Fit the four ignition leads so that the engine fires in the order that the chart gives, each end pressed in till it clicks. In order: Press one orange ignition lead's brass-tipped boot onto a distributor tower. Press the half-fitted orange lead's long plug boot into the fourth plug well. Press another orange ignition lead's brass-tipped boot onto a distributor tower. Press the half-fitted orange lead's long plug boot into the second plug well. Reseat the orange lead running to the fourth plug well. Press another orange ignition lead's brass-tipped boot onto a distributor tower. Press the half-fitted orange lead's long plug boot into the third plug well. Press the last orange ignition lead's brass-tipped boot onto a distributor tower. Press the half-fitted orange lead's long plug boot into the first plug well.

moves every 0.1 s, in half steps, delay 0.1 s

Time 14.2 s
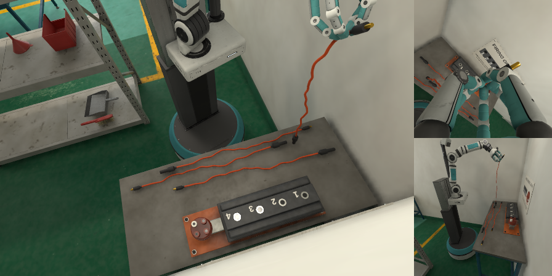C563 R558589343522567429403508477006t500493640i511492642m511510643r494511642l486495644e475576453

R421568455513542454500
R431566448511542453500
R436562445511542453500t500515488
R431558450511538451500
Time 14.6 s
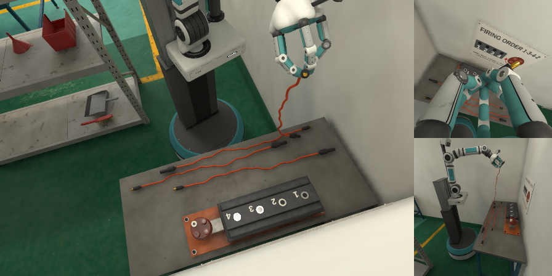C563 R541605331523565428413547515006t500493640i510491642m511509643r495511642l486497643e468576459

R425556457512530449500
R427548465513518454500
R433542473511510460500
R432542477513510462500
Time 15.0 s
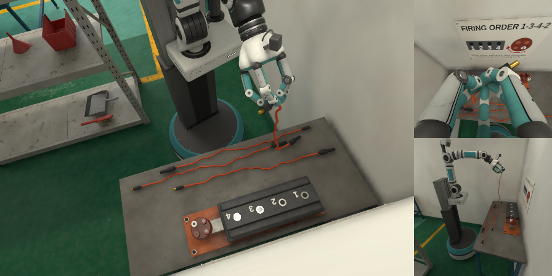C563 R527616323533563429436570532006t500493640i510491642m511509642r496511642l486497643e467576461

R429546478515512461500l532508473
R423554477514520456500
R418562473513528452500
R421564472513530452500
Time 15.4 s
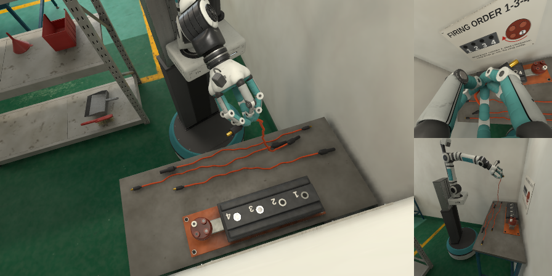C563 R511627318543557431466582546005t500493640i510491642m511509642r497510642l486497643e468576461

R428562474511528453500
R432560477506528454500i471515474
R429562478506530456500
R429562480506532456500m477476474
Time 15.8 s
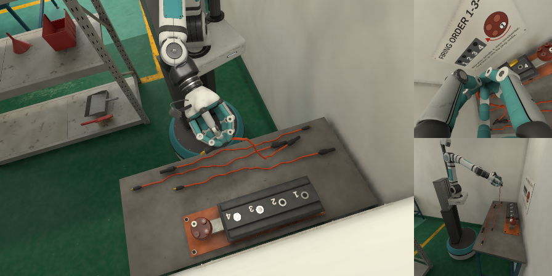C563 R493643311546545424512582556005t500493640i510491642m512508642r497510642l487498643e469576453

R436556484503536459500
R444550487501540465500
R450552484499540465500t500516488
R454556479498536460500
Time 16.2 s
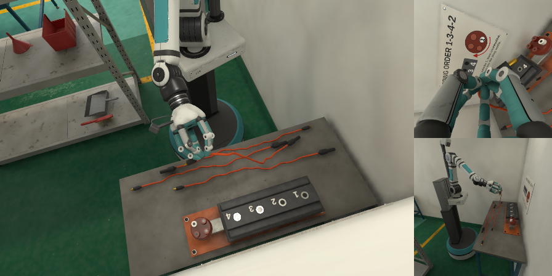C563 R481654308537536414545574550005t500493640i510490642m512508642r497510641l487498643e468577448

R456564465496530453500
R459572452494522445500
R469576440494516438500
R483576435495514436500
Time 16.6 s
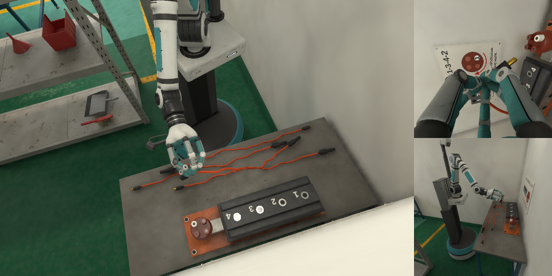C563 R472669299530522407579550537005t500493640i510490642m512507642r498510641l488499642e465581430

R497574427494510440500
R508572417493506448500
R516570411495504459500r512475476
R525562407496502468500
